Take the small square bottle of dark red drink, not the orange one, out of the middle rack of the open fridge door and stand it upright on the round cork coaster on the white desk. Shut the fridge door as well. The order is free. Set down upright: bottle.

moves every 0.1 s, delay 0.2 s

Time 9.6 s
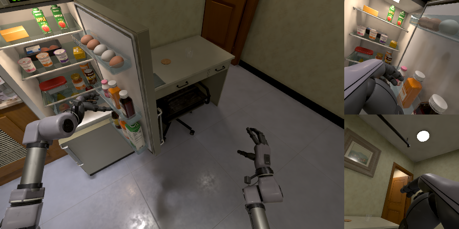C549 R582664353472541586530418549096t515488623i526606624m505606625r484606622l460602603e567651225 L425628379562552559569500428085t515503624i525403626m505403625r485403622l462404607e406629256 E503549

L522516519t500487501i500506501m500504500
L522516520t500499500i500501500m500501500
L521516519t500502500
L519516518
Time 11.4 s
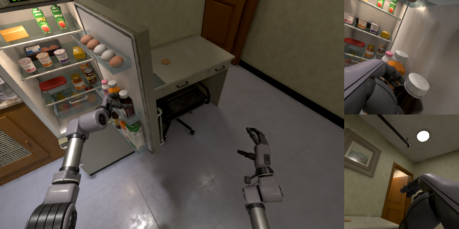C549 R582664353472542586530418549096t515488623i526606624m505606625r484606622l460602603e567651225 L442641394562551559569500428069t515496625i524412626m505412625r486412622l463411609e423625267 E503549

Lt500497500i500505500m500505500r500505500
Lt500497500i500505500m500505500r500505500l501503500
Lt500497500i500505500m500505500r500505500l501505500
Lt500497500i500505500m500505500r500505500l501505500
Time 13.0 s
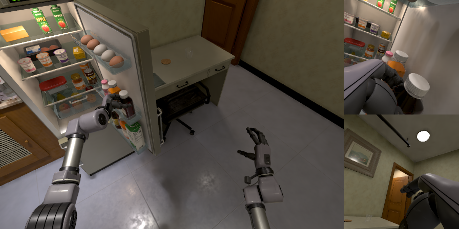C549 R583664352470542586529418550096t515488623i526606624m505606625r484606622l460602603e570651224 L442640394562552559569499428049t514491624i523427625m505427625r487427622l467431609e423625267 E503549

R534493472495485497500 L499468500
R535490471493484498500 L499461500
R532488471491484498500 L493463494
R530487471489483497500 L483471484
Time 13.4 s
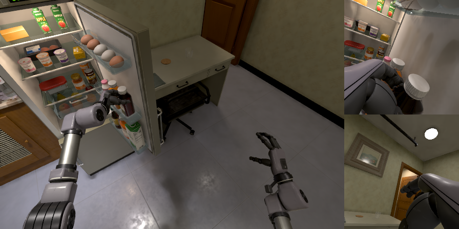C549 R595662341458548577516421559096t515488623i526605624m505606625r484606622l460602603e588647217 L442630394562551559569500428049t514491625i523428625m505427625r487426622l468433609e421623268 E503549

R528485471489484497500 L474485475
R527482471488485497500 L469494471500501500500t505464493
R525480472488486497500 L467499469
R524479472487486497500 L467501469
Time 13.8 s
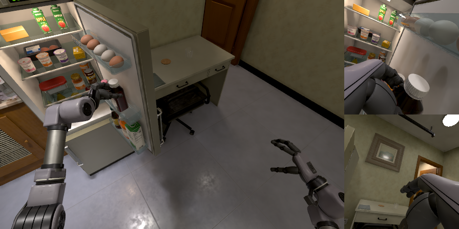C549 R607656328444561556498431572096t515488623i526605624m505606625r484606622l460602603e607636212 L433620386562551560570500428049t514491625i523428625m505427625r487426622l468433609e411625262 E503549

R523478471487487497500 L468501470
R522476471486487497500 L470500472
R520474471486487496500 L474500476
R520473470486488496500 L479500481
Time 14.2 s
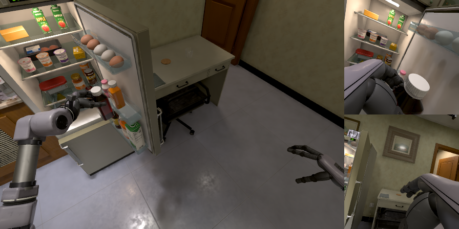C549 R617648314439572532479447582096t515488623i526606624m505606625r484606622l460602603e620623210 L420620373562551559569500428049t515491625i523427625m505427625r487427622l468433609e396627250 E503549

R518475470486489496500 L488500489
R516476471486489496500 L494500495
R512480475488491497500
R509484480491493498500
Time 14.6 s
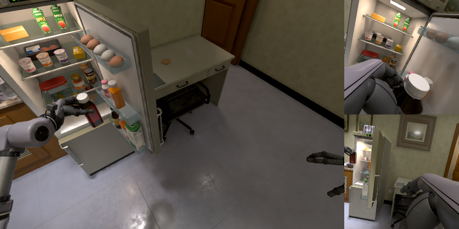C549 R625637300440580505462467586096t515488623i526606624m505606625r484606622l460602603e628611210 L412620366562551559569500428049t515491625i523427625m505427625r487427622l468433609e389626244 E503549

R505490487494495499500
R502496495
hold
R499500500
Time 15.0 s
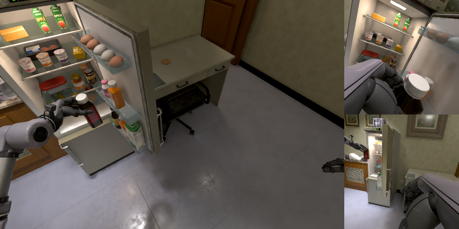C549 R629631291443581490454478586096t515488623i526606624m505606625r484606622l460602603e630607211 L412620366562551559569500428049t515491625i523427625m505427625r487427622l468433609e389626244 E503549

hold
hold
hold
hold
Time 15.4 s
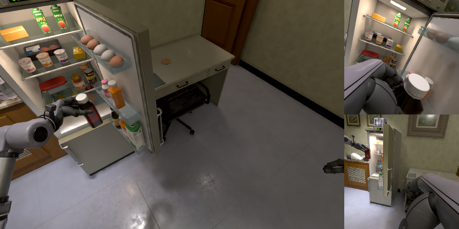C549 R629631291443581490453478586096t515488623i526606624m505606625r484606622l460602603e630607211 L412620366562551559569500428049t515491625i523427625m505427625r487427622l468433609e389626244 E503549

L499499501
hold
hold
hold
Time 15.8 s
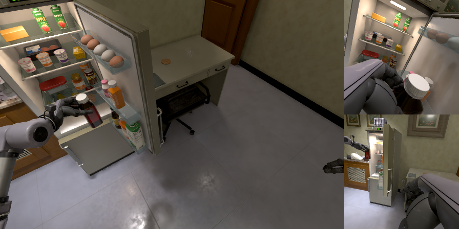C549 R629631291443581490453478586096t515488623i526606624m505606625r484606622l460602603e630607211 L412620366562551559569500428049t515491625i523427625m505427625r487427622l468433609e389626244 E503549

B502500502
B508503506
B516506512
B525510519
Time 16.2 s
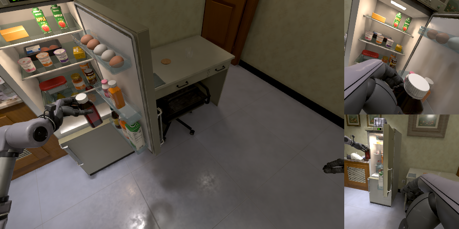C549 R629631291443581490453478586096t515488623i526606624m505606625r484606622l460602603e629607212 L412620366562551559569500428049t515491625i523427625m505427625r487427622l468433609e389626245 E503549

B533513526
B539515531
B546518536
B551521540
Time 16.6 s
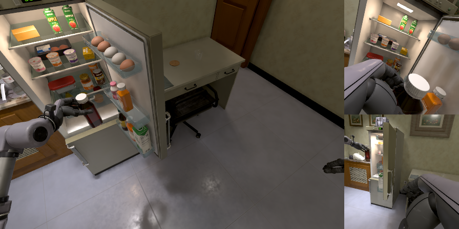C549 R629631291443581490453478586096t515488623i526606624m505606625r484606622l460602603e629607215 L412620366562551559569500428049t515491625i523427625m505427625r487427622l468433609e388626245 E503549

B556523544
B559525547
B561526550
Lt505464493r500505499 B564527552
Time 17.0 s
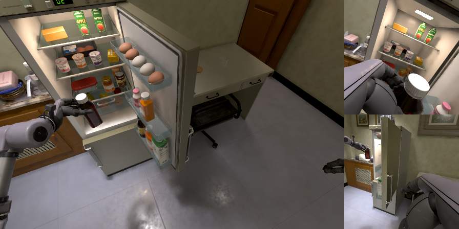C549 R629631291443581490453478586096t515488623i526606624m505606625r484606622l460602603e628607217 L412620366562551559569500428049t515491625i523427625m505427625r487427622l468433609e387626246 E503549

B564527551
B563527550
B561526549
B559525547
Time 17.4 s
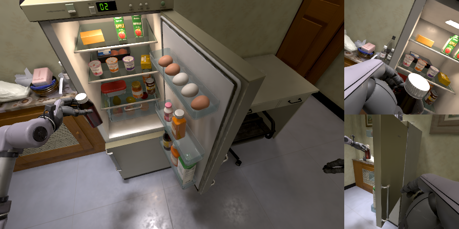C549 R629631291443581489453478586096t515488623i526606624m505606625r484606622l460602603e628607217 L412620366562551559569500428049t516491625i523427625m505427625r487427622l468433609e387626246 E503549

B556523545
B552521542
B547519538
B541517532
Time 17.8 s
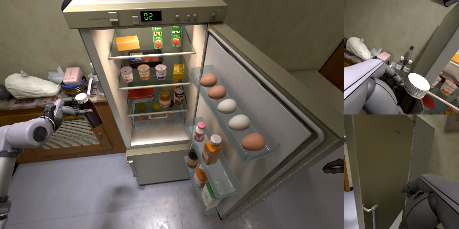C549 R629631291443581489453478586096t515488623i526606624m505606625r484606622l460602603e628607216 L412620366562551559569500428049t516491625i523427625m505427625r487427622l468433609e387626245 E503549

B534514526
B525510520
B517506514
Lt503464493 B509503507
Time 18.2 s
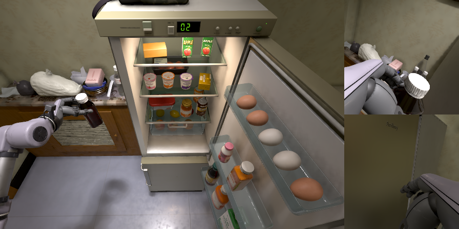C549 R629631291443581489453478586096t515488623i526606624m505606625r484606622l460602603e629607213 L412620366562551559569500428049t516491625i523427625m505427625r487427622l468433609e389626245 E503549

hold
hold
hold
R500500501
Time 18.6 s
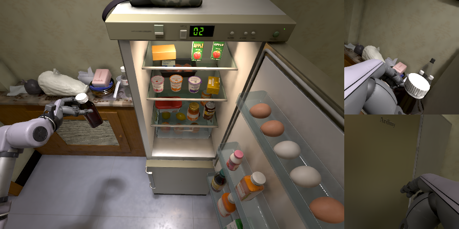C549 R629631291443581490453478586096t515488623i526606624m505606625r484606622l460602603e630607211 L412620366562551559569500428049t516491625i523427625m505427625r487427622l468433609e389626244 E503549

hold
hold
hold
R494504501502498500500
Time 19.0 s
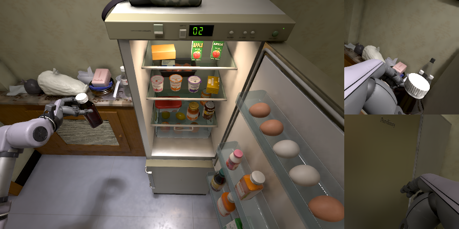C549 R629631291443581490453478586096t515488623i526606624m505606625r484606622l460602603e630607211 L412620366562551559569500428049t516491625i523427625m505427625r487427622l468433609e389626244 E503549

R487508501504495501500 Lt502464493
R481511501505493502500
R477513501507492502500
R471516501509490503500
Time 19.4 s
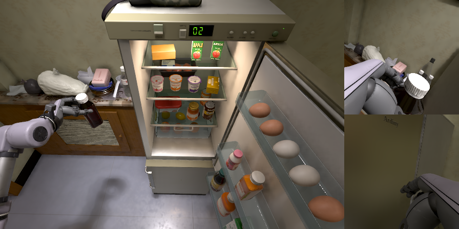C549 R625634291442581490450474582096t515488623i526606624m505606625r484606622l460602603e628610211 L412620366562551559569500428049t515491625i523428625m505427625r487427622l468433609e389626244 E503549

R466517501510489503500
R462515500509489503500
R460513499508489503500
R459510499506489503500
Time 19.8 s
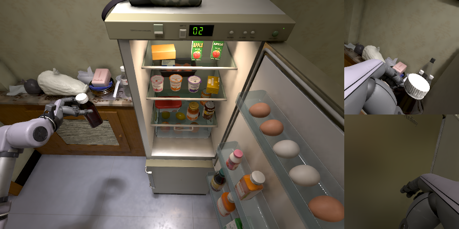C549 R612640292441580492439462570096t515488623i526606624m505606625r484606622l460602603e623618211 L412620366562551559569500428049t515491625i523428625m505427625r487427622l468433609e389626244 E503549

R457505500503490502500
R452502500500491499500
R452501501498494498500i500504499
R455499504497496498500i500503499
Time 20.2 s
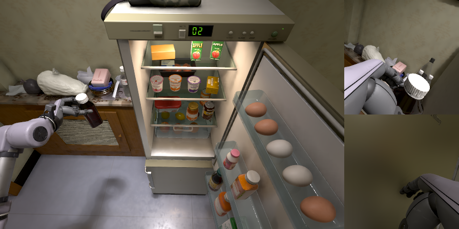C549 R594643292440579488431456557096t515488623i526603625m505606625r484606622l460602603e617626212 L412620366562551559569500428049t515491625i523428625m505427625r487427622l468433609e389626244 E503549

R458498506498497498500
R457499508500499498500i500501500
R458500510501501499500
R458500512502502500500
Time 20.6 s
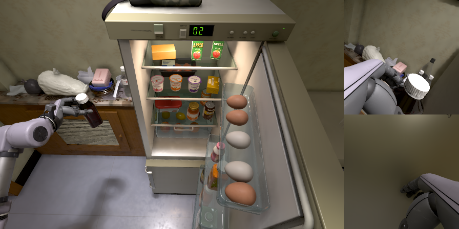C549 R575643293444581482426460554096t515488623i526606624m505606625r484606622l460602603e610633216 L412620366562551559569500428049t515491625i523428625m505427625r487427622l468433609e389626244 E503549

R459500513502504500500
R459500515502506500500
R460500516502507500500
R460501519502509500500
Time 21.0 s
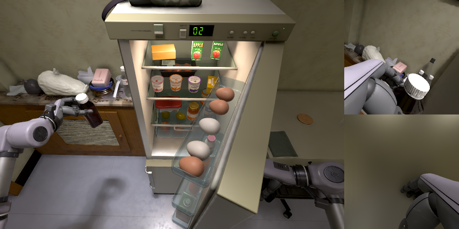C549 R557644298444582486428460556096t515488623i526605624m505605626r484605622l460602603e599640220 L412620366562551559569500428049t515491625i523428625m505427625r487427622l468433609e389626244 E503549

R461501522502510501500m500502500 Lt504464493i499518496r500505499
R464501523501511501500r500503499
R466500524501512501500
R468500526502513501500
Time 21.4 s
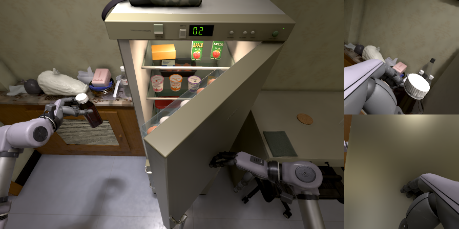C549 R540644307442582496436458565096t515488623i526606624m505607625r484605622l460602603e586646223 L412620366562551559569500428049t515491625i523428625m505427625r487427622l468433609e389626244 E503549

R468501528502514501500m500499500
R470501530502515501500r500501500
R472501531503515502500
R474501534503516501500
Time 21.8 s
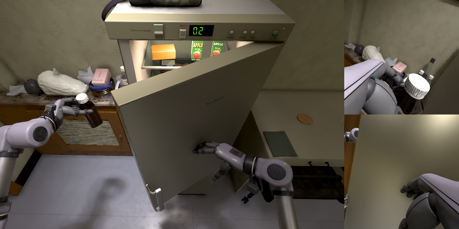C549 R526644319442581509451456575096t515488623i526606624m505607625r484605622l460602603e572649227 L412620366562551559569500428049t515491625i523428626m505427625r487427622l468433609e389626244 E503549

R477501535503517500500
R481501533503516500500r500503499
R485502530503514500500 L500499499
R489501525503512499500 L503500494500501500500
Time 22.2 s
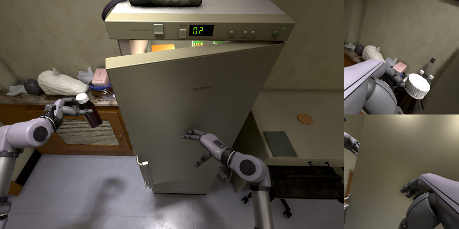C549 R516645334445579526471453583096t515488623i526606624m505606625r484605622l460602603e557650231 L412620366562551559569500428049t515491625i523428626m505427625r487427622l468433609e389626244 E503549

R491500521503510498500r500499500 L506500487500502500500
R493501515502507499500 L508500479500502500500
R495501510501505499500 L511500473500503500500
R501501501501502497500 L514500469500504500500
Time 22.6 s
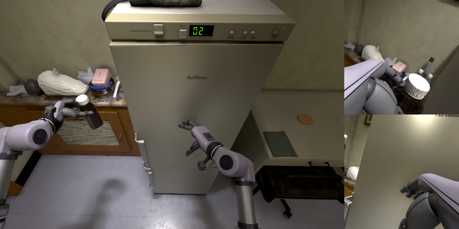C549 R511645345451579537484450585096t515488623i526606624m505606625r484607621l460602603e550649234 L413620362563551558568500427049t515491625i523428626m505427625r487427622l468433609e386626240 E503549

R507500493501500496500 L516501466500505499500
R515501484502498493500 L518502464499505499500
R520502478502497490500 L520502465499505500500
R526501473502496487500 L523502467500505500500
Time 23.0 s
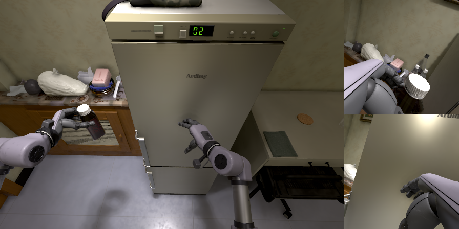C549 R513645345455580540484449585096t515488623i526606624m505606625r484606621l460602603e551650232 L420621348566551555564500423049t515491625i523428626m505427625r487427622l468433609e378625229 E503549

R529501470501496484500 L524503470500506500500
R531501468502496483500 L528504472500506500500
R531500469502495483500 L530505474500505500500
R530500472501495483500 L532505478500505499500
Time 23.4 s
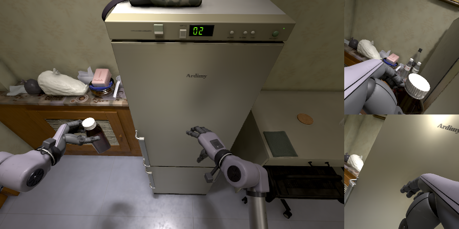C549 R525646332471587540469452582096t515488623i526606624m505606625r484606621l460602603e562653223 L430623334570552550558500419049t515491625i523428626m505427625r487427622l468433609e374622220 E503549

R529499474501496482500 L533505481500506499500
R528499474501496482500 L535506484500506500500
R528499475501496483500 L536507487499505500500
R529499476500496483500 L538508490499505500500
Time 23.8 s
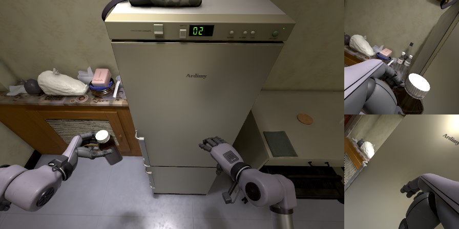C549 R538646320492591542452460578096t515488623i526606624m505606625r484606621l460602603e577652215 L444625324574551544552500414049t515491625i523428626m505427625r487427622l468433609e380630218 E503549

R527498477500496483500 L538508492500505500500
R526498477500496483500 L539507493500505500500
R525498477500496483500 L538508494500504500500
R523499478500496483500 L535507495500504500500
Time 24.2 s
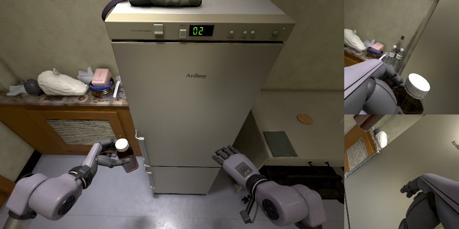C549 R551646309513589543439473574096t515488623i526606624m505606625r484606621l460602603e593647209 L461629319577551539545500411049t515491625i523428626m505427625r487427622l468433609e399645218 E503549

R520499479500496485500 L531506495500504500500
R515499483500497488500 L525505496500503500500
R511499488499498491500 L519504498500502500500
R506499494 L509501499
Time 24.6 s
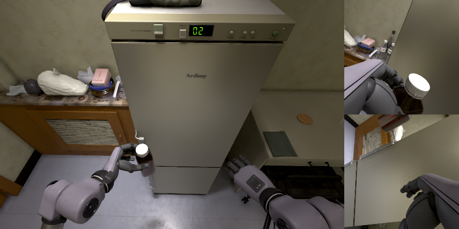C549 R561645300531584545430489570096t515488623i526606624m505606625r484606621l460602603e606639202 L476632317579551534540500408049t515491625i523428626m505427625r487427622l468433609e420654216 E503549

R501500498500500499500 L502500500
hold
hold
hold
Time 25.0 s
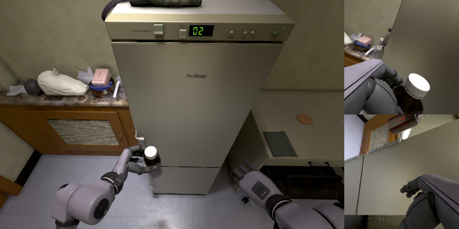C549 R564645297536582545429493570096t515488623i526606624m505606625r484606621l460602603e608637201 L480633316579551533539500408049t515491625i523428626m505427625r487427622l468433609e424655215 E503549

hold
hold
L500499500
hold
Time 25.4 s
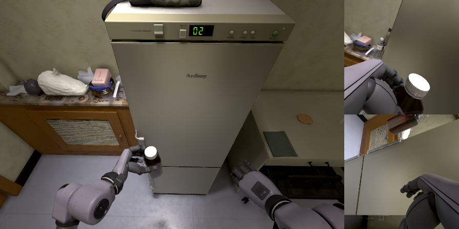C549 R563645297536582544429493570096t515488623i526606624m505606625r484606621l460602603e608637201 L480633316579551533539500408049t515491625i523428626m505427625r487427622l468433609e424655215 E503549

hold
B500498499
B502491496
B505482492
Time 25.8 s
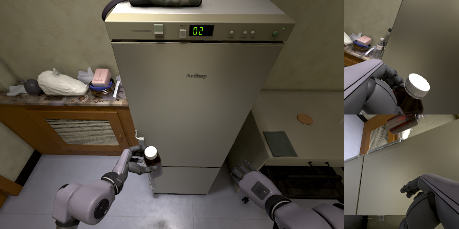C549 R563645297536582544429493570096t515488623i526606624m505606625r484606621l460602603e608637201 L480633316579551533539500408049t515491625i523428626m505427625r487427622l468433609e424655215 E503549

R503499501 B508473487
B510464483
B512455479
B514449476
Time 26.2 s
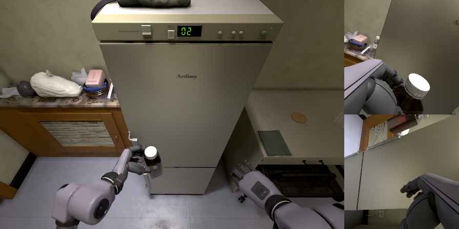C549 R563645297536582544429493570096t515488623i526606624m505606625r484606621l460602603e610637201 L480633316579551533539500408049t515491625i523428626m505427625r487427622l468433609e427655216 E503549

Lt505464492i499518495m500512496r499504499 B516444474
L500499500 B517439472
B517437471
B517435470
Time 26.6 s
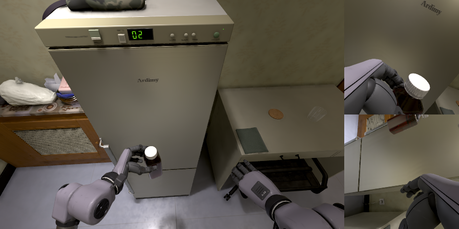C549 R563645297536582544429493570096t515488623i526606624m505606625r484606621l460602603e612637201 L480633316579551533539500408049t516491625i523427626m505427625r487427622l468433609e428655217 E503549

B517434469
B517434469
Lt502464492i499519495r499504499 B517436470
B516440472
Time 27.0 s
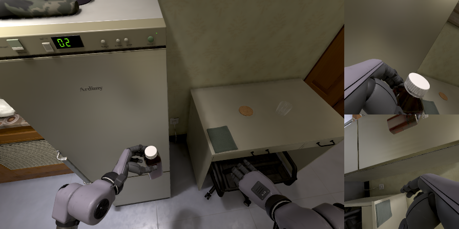C549 R563645297536582544429493570096t515488623i526606624m505606625r484606621l460602603e612637201 L480633316579551533539500408048t517491624i523427626m505427625r487427621l468433609e428655217 E503549

R499500500 B514446475
B513453478
B511460481
B509468484
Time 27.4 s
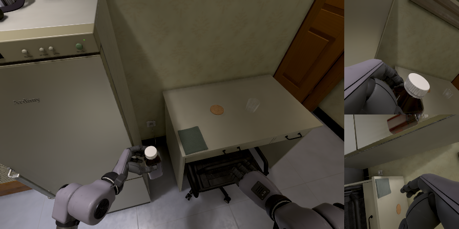C549 R564645297536582545429493570096t515488623i526606624m505606625r484606621l460602603e610637201 L480633316579551533539500408048t516491624i523427626m505427625r487427621l468433609e427655216 E503549

B506477489
B504485493
B502494498
B505498500
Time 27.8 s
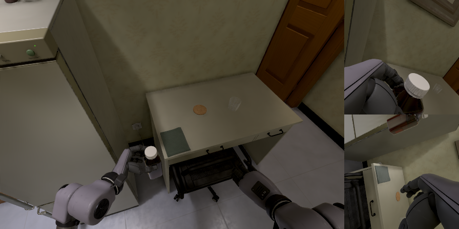C549 R564645297536582545428493570096t515488623i526606624m505606625r484606621l460602603e608637201 L480633316579551533539500408048t516491624i523427626m505427625r487427621l468433609e425655215 E503549

B512496500
B521492500
B529488500
B537485500
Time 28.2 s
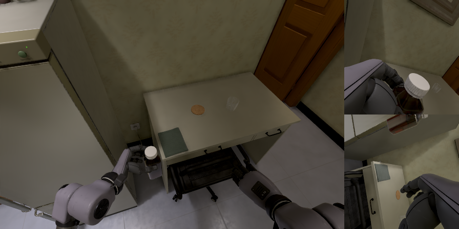C549 R563645297536582544429493570096t515488623i526606624m505606625r484606621l460602603e609637203 L480633316579552533539500408048t516491624i523427626m505427625r487427621l468433609e425655217 E503549

B544481500
B550479501
B555477501
B558476501
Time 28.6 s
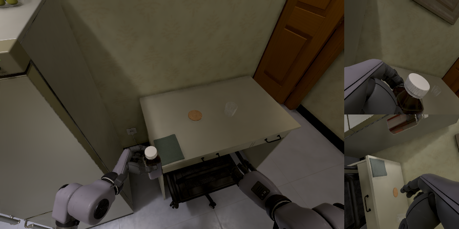C549 R563645297536582544429493570096t515488623i526606624m505606625r484606621l460602603e609637204 L480633316579551533539500408048t516491624i523427626m505427625r487427621l468433609e426655218 E503549

B561475501
B563475500
B565474500
B566473501
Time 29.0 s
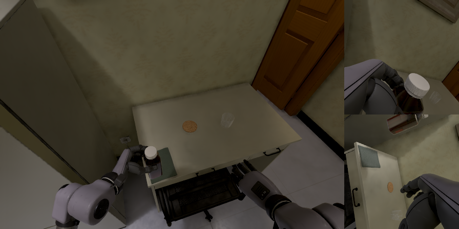C549 R564645297536582544429493570096t515488623i526606624m505606625r484606621l460602603e609637205 L480633316579551533539500408048t516491624i523427626m505427625r487427621l468433609e426655219 E503549

B563474501
Lt502464493i499519495r499504500 B560476501
B557477501
B553478500
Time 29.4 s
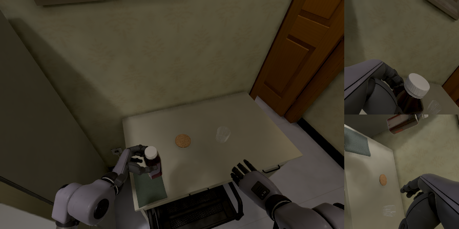C549 R564645297536582544429493570096t515488623i526606624m505606625r484606621l460602603e609637205 L480633316579551533539500408048t516491624i523427626m505427625r487427621l468433609e425655218 E503549

B548480500
Li499518495r499505499 B542483500
B535486501
B527489501
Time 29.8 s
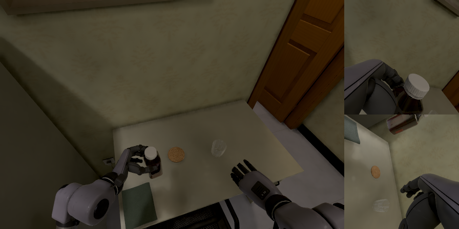C549 R564645297536582545429493570096t515488623i526606624m505606625r484606621l460602603e609637204 L480633316579551533539500408049t514491624i523427626m505427625r487427622l468433609e425655217 E503549

B520492500
B512495500
hold
hold
